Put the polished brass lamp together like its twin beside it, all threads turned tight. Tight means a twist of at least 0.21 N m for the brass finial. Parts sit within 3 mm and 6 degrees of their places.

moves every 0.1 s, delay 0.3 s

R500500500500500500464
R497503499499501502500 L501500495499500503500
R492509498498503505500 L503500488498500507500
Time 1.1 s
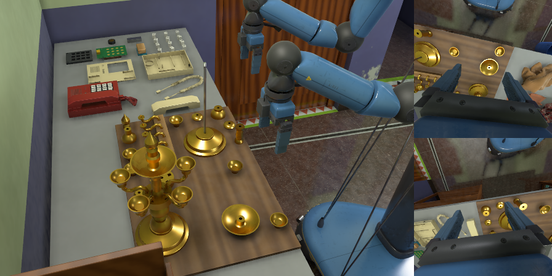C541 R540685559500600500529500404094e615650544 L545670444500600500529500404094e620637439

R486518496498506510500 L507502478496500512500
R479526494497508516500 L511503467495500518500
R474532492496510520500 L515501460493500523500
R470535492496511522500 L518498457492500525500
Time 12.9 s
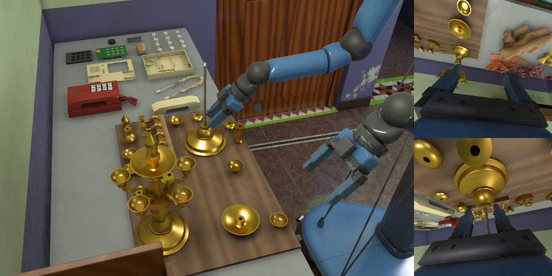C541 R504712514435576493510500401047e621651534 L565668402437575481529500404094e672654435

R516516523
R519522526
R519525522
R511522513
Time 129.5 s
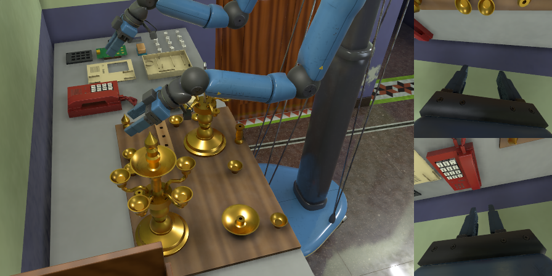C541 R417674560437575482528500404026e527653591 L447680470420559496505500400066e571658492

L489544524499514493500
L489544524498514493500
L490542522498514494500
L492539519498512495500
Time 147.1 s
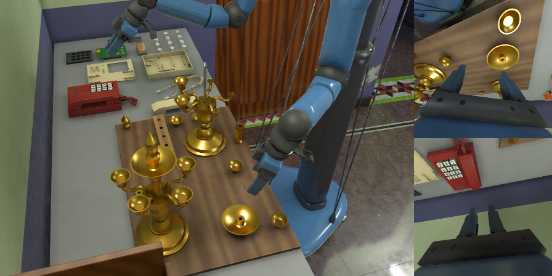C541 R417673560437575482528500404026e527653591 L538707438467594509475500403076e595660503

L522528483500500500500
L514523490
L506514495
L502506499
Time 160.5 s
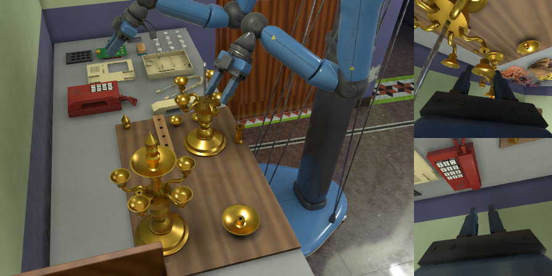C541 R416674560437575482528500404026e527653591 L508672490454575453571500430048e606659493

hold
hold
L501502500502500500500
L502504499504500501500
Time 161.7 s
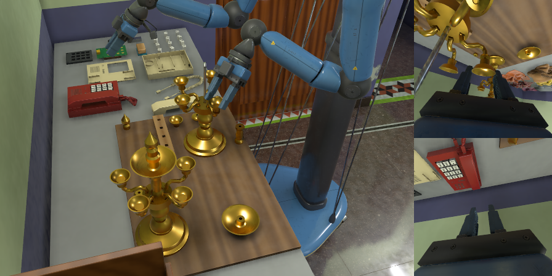C541 R417673560437575482528500404026e527653591 L508677490453576456572504430048e607659493

L500501500
hold
hold
L500500500500500500516
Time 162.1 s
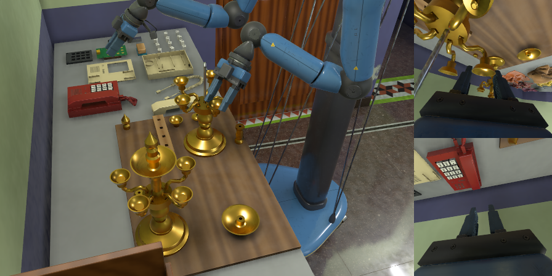C541 R417673560437575482528500404026e527653591 L508679490453576456572504430048e608659492

hold
hold
hold
hold
hold
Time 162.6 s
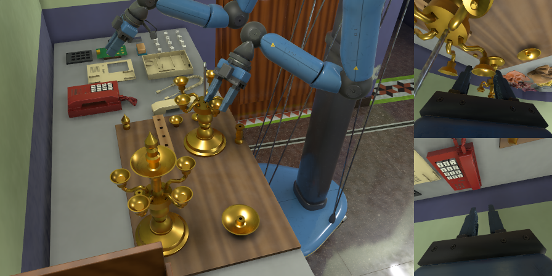C541 R417673560437575482528500404026e527653591 L508679490453576456572504430058e608659492

R502501499500500500540 L500498500
R507506497500498500540 L500490500
R515513493500496500540 L499482499
R525521488500493500540 L496477493
R533527484500491500540 L492473486498501501500
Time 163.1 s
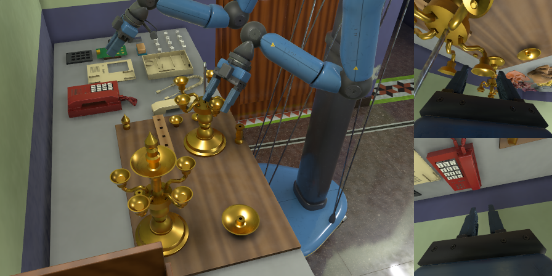C541 R417674559437575482528500404026e527653591 L508678490453576456572504430064e608659492

R537531482500490500532 L488466477497502502500
R539533481500489500500 L484461470496502503500
R539534481500489500500 L482458467496501504500
R539534482500490500500 L481458466496501504500
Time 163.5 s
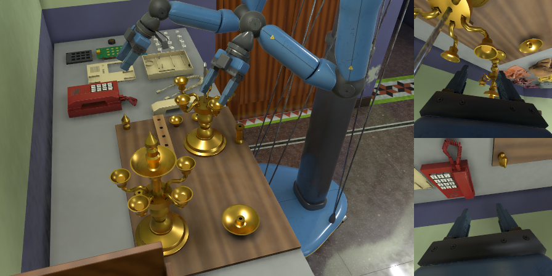C541 R429684554439575475539500408066e537657593 L505667485451575455571504429064e604660494

R539534482499489500500 L481458466495502504500
R539534481499489500500 L481458466494503505500
R539533481500489500500 L482457467494503506500
R539533482500489500500 L482456468493503507500
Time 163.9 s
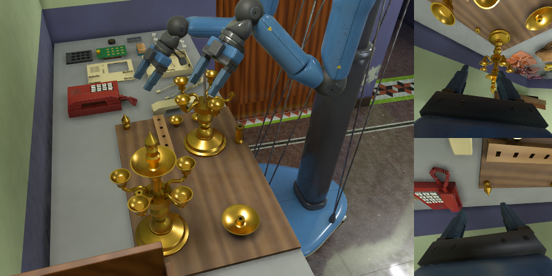C541 R444697547443575467551500414077e551660597 L498651473447570453569504428064e591660498

R538533483500490500500 L483454468491503508500
R533531485500491500500 L484453469490504510500
R522525489500494499500 L485451471489506512500
R513519494500497499500 L486449473489506514500
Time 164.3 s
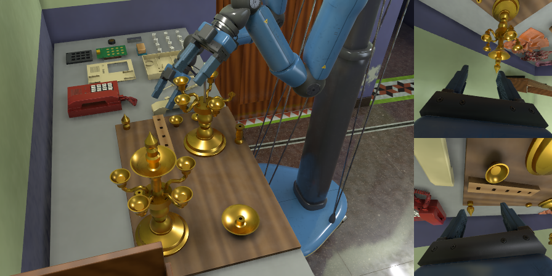C541 R461712539450575457565500424077e561660601 L490633458439561450565503424064e575659495

R506509497 L488449473489506514500
L489450473490505513500
L489452472492504511500
L490456474494504509500
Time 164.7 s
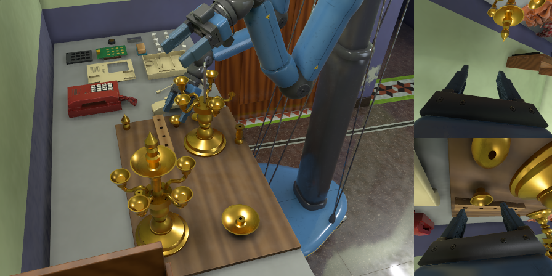C541 R472724534454576453572500430077e564660603 L483608444424538447558501418064e565656489

L493467480496503507500
L496479487497502504500
L498489494499501502500
R500500501
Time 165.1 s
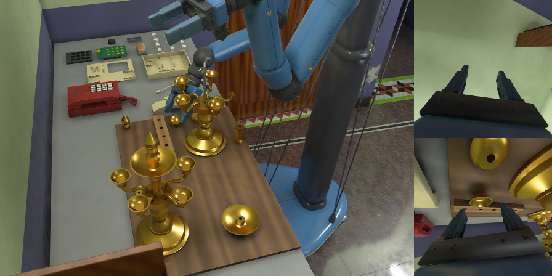C541 R472724533454576453572500430077e564660603 L478588432417520449552500415064e555651478

hold
hold
hold
hold
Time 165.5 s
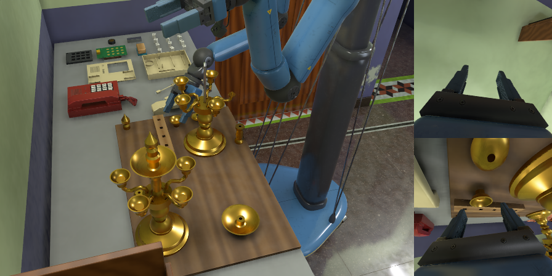C541 R472724534454576453572500430077e564660603 L478584429415517450551500414064e553648474

R500503499
R500507500
R500509500
R500509500500499500460
R500506500500499500460
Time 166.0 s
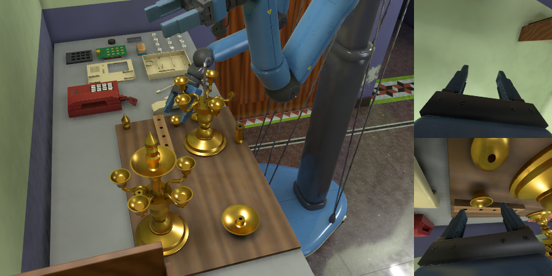C541 R472725533454576453572500430077e564660603 L478584429415517450551500414064e553648474

R500504500500500500460
hold
hold
R500499500500500500460
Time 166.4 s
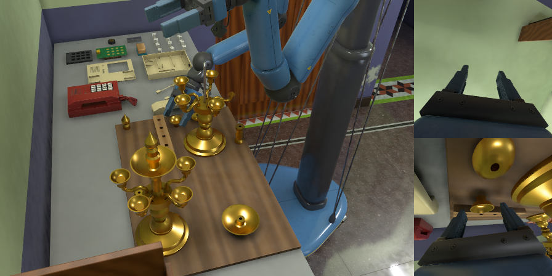C541 R472728533455576453572500431077e563660602 L478584429415517450551500414064e553648474

R500500500500500500460
R500500500500500500490
R501500501500500500490
R501500501500500500490
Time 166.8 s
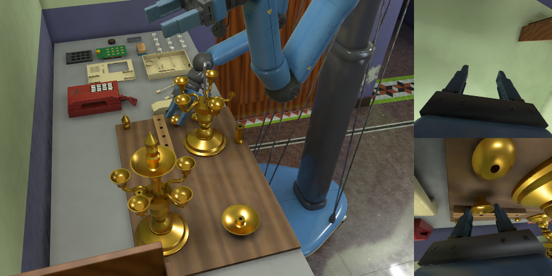C541 R472729533455576453572500431050e563660602 L478584429415517450551500414064e553648474

R500500500
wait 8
R501491501
R504480502
R513470505500498500500
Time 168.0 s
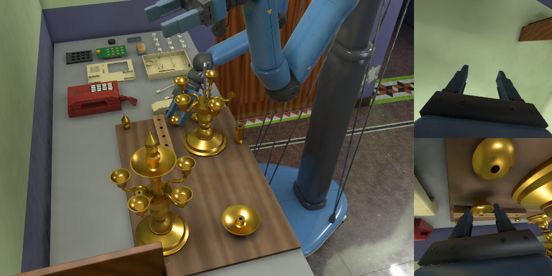C541 R472729533455576453572500431049e563660602 L478584429415517450551500414064e553648474

R524463509500496500500
R532461513500495500500
R537463515499495500500
R539464514499495500500
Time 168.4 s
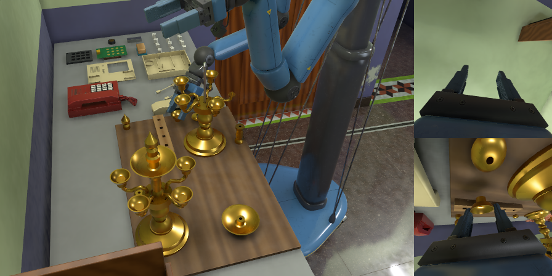C541 R474721534455576452573500431049e567660605 L477585429415517450551500414064e553648474

R540465513500495500500
R541466509500496500500
R542465505500497500500
R543465499500498500500
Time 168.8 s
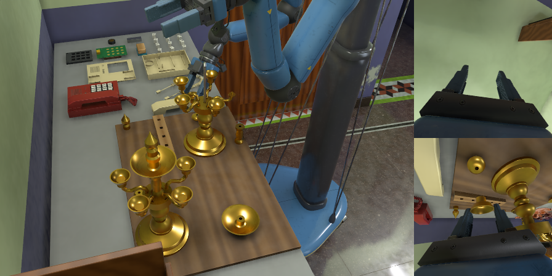C541 R488707540458575449577500436049e581657614 L478584429415517450551500414064e553648474

R541466492
R536468483499498500500
R530471474499497500500
R520476465500494500500
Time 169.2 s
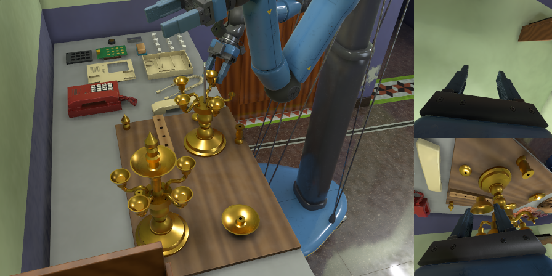C541 R508689543461576448580500440049e590652627 L478584429415517450551500414064e553648474

R510480457500491500500
R502485453500489500500
R498490454500489500500
R498497465500491499500
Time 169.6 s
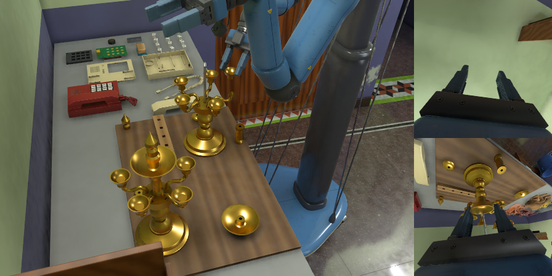C541 R521677533463575445583500444049e578653634 L478584430415517450551500414064e553648474

R499503479500494499500
R499503492
hold
R500500501
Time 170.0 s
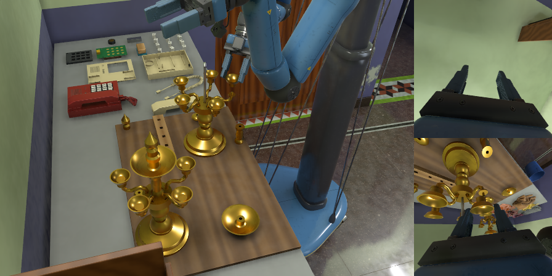C541 R521672514472576441590500457049e569659616 L478585429415518450551500414064e553648474

R500500500
R500500499500500501500
R501501499500500503500
R502503500499500505500
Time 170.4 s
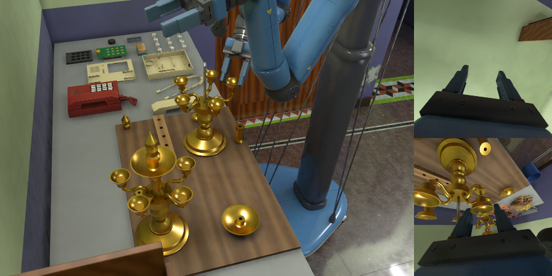C541 R521673512474575440591500459049e568659614 L478584430415517450551500414064e553648474

R502504500
R501505500
R500505500
R500506500
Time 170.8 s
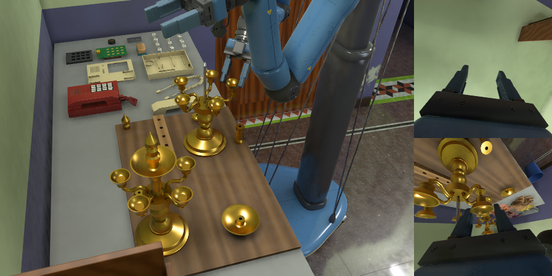C541 R521674512471575440591502459049e568659616 L478585429415517450551500414064e553648474

R500506500
R500505500
R500504500
hold
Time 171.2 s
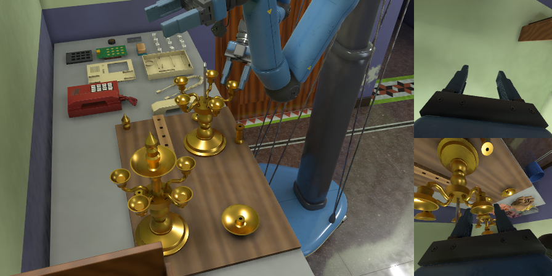C541 R521676512470574439591504459049e568659617 L478584429415517450551500414064e553648474

R500501501
hold
hold
L500500500
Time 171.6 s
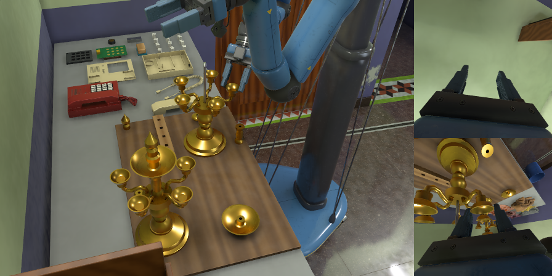C541 R522678512470573439591504459049e569659618 L478584429415517450551500414064e553648474

R499500500500500500516
hold
hold
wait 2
R500500500
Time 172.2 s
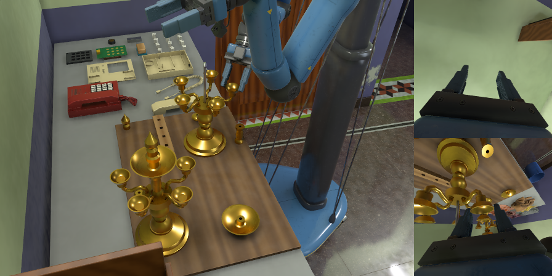C541 R521678512470573439591503459049e569659618 L478584429415517450551500414064e553648474

R501497500
R501489500
R501485502
R503487506500499500500
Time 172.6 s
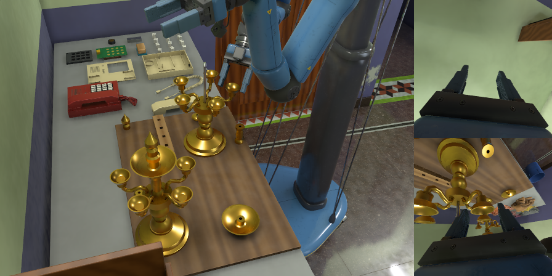C541 R521678512470574439591504459065e569659618 L478585429415517450551500414064e553648474

R506495513501498500500
R509504520501497499500
R511514523500496499493
R511524520500495499500
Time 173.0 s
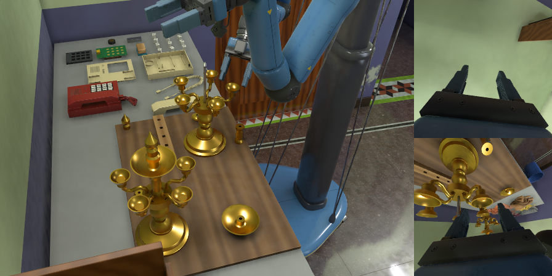C541 R522673514471574439592504460065e569659618 L478585429415517450551500414064e553648474

R510532513500495499500
R508538503500496499500
R505541492500496498500
R504543483500496498500
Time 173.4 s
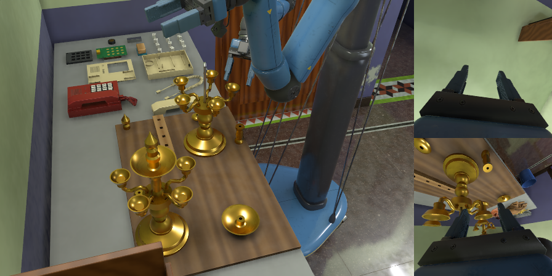C541 R527681522476574438594503466065e574656628 L478584430415517450551500414064e553648474

R503542478500496499500
R503539479501496500500
R502533483501497499500
R502525490
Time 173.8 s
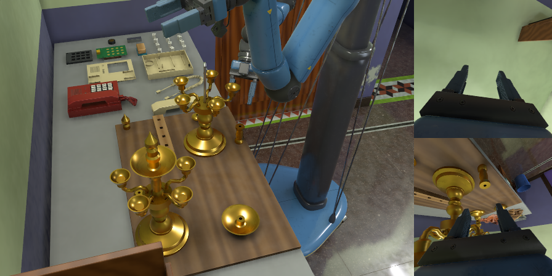C541 R529699518481575436596500472058e575655628 L478584429415517450551500414064e553648474

R501516495
hold
hold
hold
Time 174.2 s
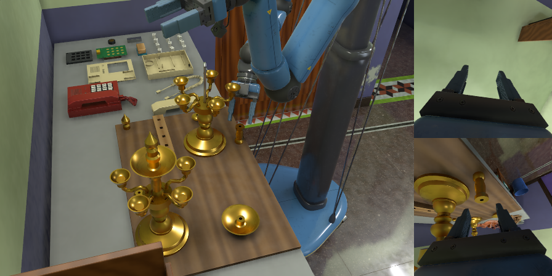C541 R530713511484576437597500475058e571658622 L478585429415517450551500414064e553648474

R500500501
hold
R500501500
R500505500
R501510500
R501513500
